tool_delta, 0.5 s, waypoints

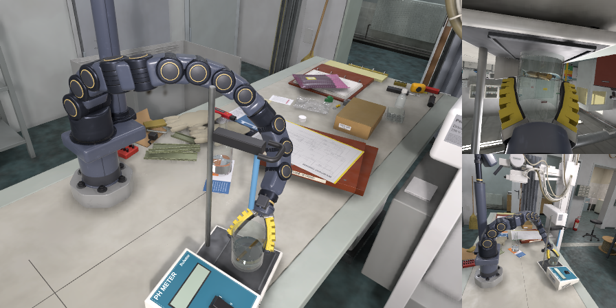R 76 579 512, -37 53 -76, 90 1 -43, 64. Camera 656, 3 57 82, 100 -6 0

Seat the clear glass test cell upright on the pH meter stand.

R504499502500496501490
